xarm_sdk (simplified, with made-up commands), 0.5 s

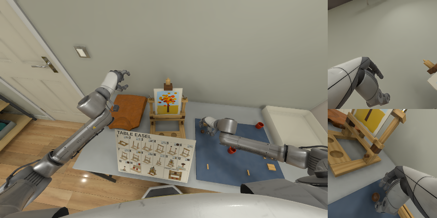R 518 -339 61, 0 0 -100, 96 27 0, 42, tips 14 21 134, 26 79 136, 7 79 136, -11 43 71. L 663 130 418, 71 -38 -60, -54 26 -80, 28, tips 14 -20 134, 16 -82 135, 7 -47 80, -11 -44 71. Base. Camera 130 -9 825, 62 -7 -78, -11 -99 0
right.set_servo_cartesian([518.2, -339.3, 60.6, -179.9, 0.0, 105.8])
right.set_gripper_position(346)
right.move_thumb(13.7, 20.9, 134.1)
right.move_index(25.7, 79.3, 135.7)
right.move_middle(7.2, 79.4, 135.6)
right.move_ring(-11.1, 43.1, 71.2)
left.set_servo_cartesian([663.4, 129.7, 417.9, -126.6, -0.9, -117.3])
left.set_gripper_position(234)
left.move_thumb(13.6, -19.8, 133.7)
left.move_index(16.1, -81.8, 135.4)
left.move_middle(6.7, -47.1, 80.1)
left.move_ring(-10.6, -43.8, 71.1)
base.move(0.0, 0.0, 0.0)

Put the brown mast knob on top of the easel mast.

right.set_servo_cartesian([519.1, -340.0, 30.8, -180.0, 0.0, 105.8])
right.set_gripper_position(338)
right.move_thumb(13.7, 21.9, 134.1)
right.move_index(25.7, 79.3, 134.7)
right.move_middle(6.2, 79.4, 135.6)
right.move_ring(-11.1, 43.1, 71.3)
left.set_servo_cartesian([663.4, 129.6, 418.0, -126.5, -1.0, -117.3])
left.set_gripper_position(233)
left.move_thumb(13.3, -19.0, 133.7)
left.move_index(15.7, -82.2, 135.1)
left.move_middle(6.7, -47.3, 79.6)
left.move_ring(-10.6, -43.8, 71.2)
